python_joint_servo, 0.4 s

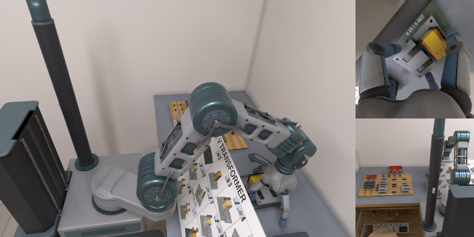R joints 31 -27 22 104 -10 55 2, 583 -74 73, -1 10 -99, 100 4 0, 92, tips 0 -55 157, 100 0 155, 0 55 157, -100 0 155. Torso joints 578. Base. Camera 186 -508 764, 13 79 -60, 99 -15 2
arm.servo_j([0.543, -0.471, 0.376, 1.814, -0.175, 0.959, 0.029])
arm.gripper.move(0.092)
arm.move_thumb(0.000, -0.055, 0.157)
arm.move_index(0.100, 0.000, 0.155)
arm.move_middle(0.000, 0.055, 0.157)
arm.move_ring(-0.100, 0.000, 0.155)
torso.move(0.578)
base.move(0.000, 0.000, 0.000)

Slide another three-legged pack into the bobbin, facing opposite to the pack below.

arm.servo_j([0.532, -0.485, 0.383, 1.834, -0.140, 0.928, 0.031])
arm.gripper.move(0.077)
arm.move_thumb(0.000, -0.051, 0.157)
arm.move_index(0.107, 0.000, 0.151)
arm.move_middle(0.000, 0.048, 0.156)
arm.move_ring(-0.107, 0.000, 0.151)
